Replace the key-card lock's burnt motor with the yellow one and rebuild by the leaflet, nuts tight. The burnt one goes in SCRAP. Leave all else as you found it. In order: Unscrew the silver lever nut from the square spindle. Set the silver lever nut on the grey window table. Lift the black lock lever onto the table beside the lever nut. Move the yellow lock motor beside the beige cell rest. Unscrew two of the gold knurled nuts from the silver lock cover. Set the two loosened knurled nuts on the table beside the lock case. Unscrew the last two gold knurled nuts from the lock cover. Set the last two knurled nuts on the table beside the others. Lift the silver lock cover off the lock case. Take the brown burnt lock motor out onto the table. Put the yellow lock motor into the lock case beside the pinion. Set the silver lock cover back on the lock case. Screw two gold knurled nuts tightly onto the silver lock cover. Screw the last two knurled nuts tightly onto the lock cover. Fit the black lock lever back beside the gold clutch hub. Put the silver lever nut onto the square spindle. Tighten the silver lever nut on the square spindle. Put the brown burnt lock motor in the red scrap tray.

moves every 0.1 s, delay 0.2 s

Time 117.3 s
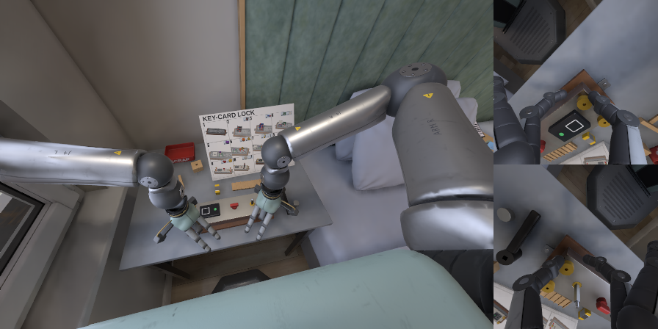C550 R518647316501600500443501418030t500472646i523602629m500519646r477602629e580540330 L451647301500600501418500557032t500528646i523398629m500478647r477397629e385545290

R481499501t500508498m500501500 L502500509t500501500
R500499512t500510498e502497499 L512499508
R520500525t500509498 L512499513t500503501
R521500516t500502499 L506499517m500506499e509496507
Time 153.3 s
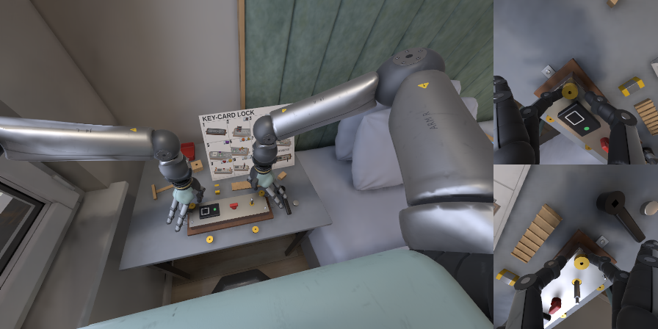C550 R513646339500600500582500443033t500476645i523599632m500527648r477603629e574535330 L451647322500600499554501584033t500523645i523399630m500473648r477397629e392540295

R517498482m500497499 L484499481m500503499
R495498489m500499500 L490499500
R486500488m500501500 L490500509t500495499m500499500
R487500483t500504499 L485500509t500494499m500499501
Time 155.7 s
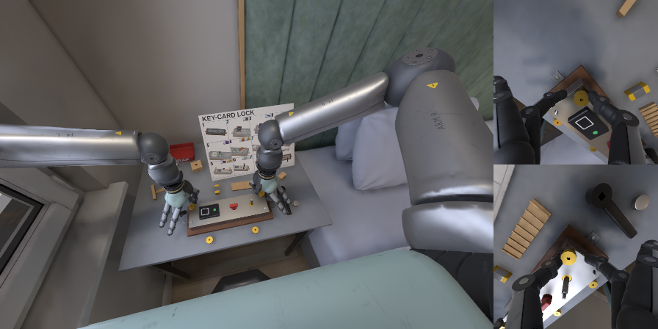C550 R516646331500600501582501443033t500470646i523599632m500521646r477603629e577534329 L443647319500600500554500584032t500529646i523399630m500479647r477397629e385539289

R485501518t500503499 L518500517t500496499e519500515
R504500511t500499501 L510500497t500501500e507499505
R512498508t500497501 L510498487t500503501e504498502
R512499513 L515499488
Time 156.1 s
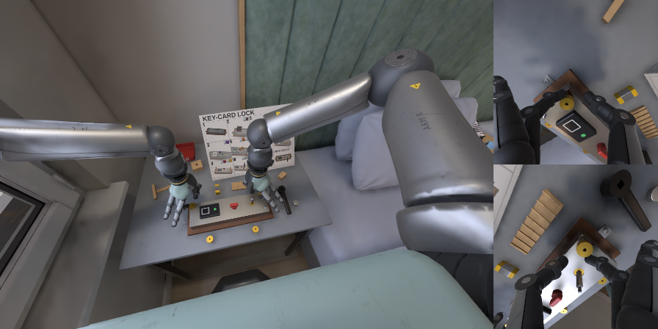C550 R509646334500600500582500443026t500479644i523599632m500522646r477603629e571535331 L446647326500600499554501584026t500521644i523399630m500476647r477397629e390540293

R506500516m500494499 L518499496m500504499
R503500514m500493499 L515500499t500501500m500506499
R515499499m500492499 L500499484m500507498
R528498483m500493498e527495492 L485499470m500508498
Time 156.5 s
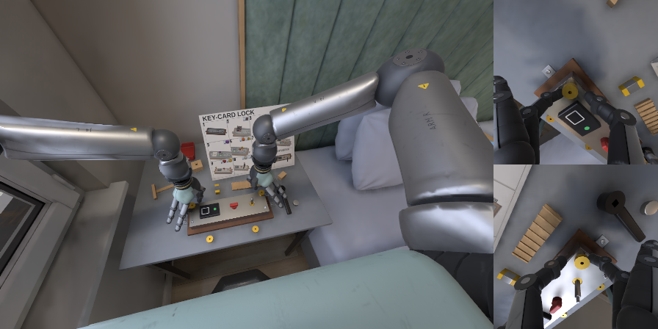C550 R513646339500600500582500443033t500477645i523599632m500527647r477603629e574535330 L451647323500600500554501584032t500523645i523399630m500473648r477397629e392539295

R516498482m500498499 L484498482m500502499
R494499490500503500500m500501500 L491499501500503500500m500499500
R483500495500518500500t500501500m500502501 L496500512500515500500t500494499m500498501
R484500496500534500500t500503500m500502501 L497500515500528500500
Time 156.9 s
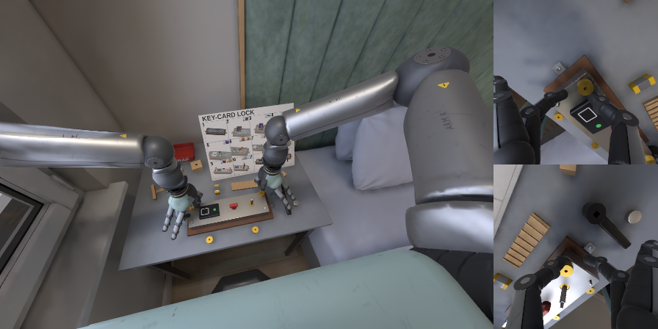C550 R520646336500600501582501443027t500475645i523599632m500519646r477603629e581534328 L448646316500600500554499584030t500528646i523399630m500480646r477397629e388539291

R490500497500541500500t500504500 L499500509500535500500t500495499
R497499499500543500500t500502500e498507502 L500499502500534500500t500497499e506493503
R500499499500543500500 L500499499500521500500t500500499
R501499499500540500500 Lt500501500
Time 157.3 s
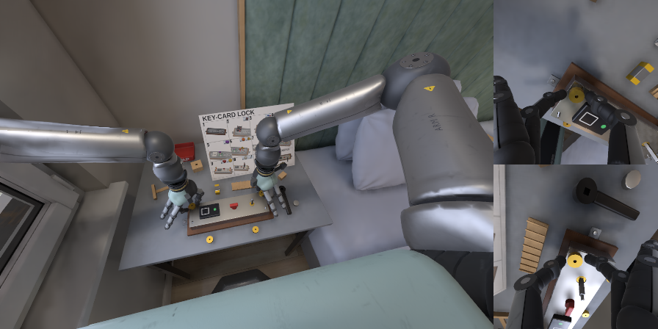C550 R515646335500600501551500414028t500476645i523599632m500521647r477603629e577537330 L447647321500600500580500560027t500523645i523399630m500478647r477397629e390538292

R500500499500525500500
hold
R499499500501501500500
hold
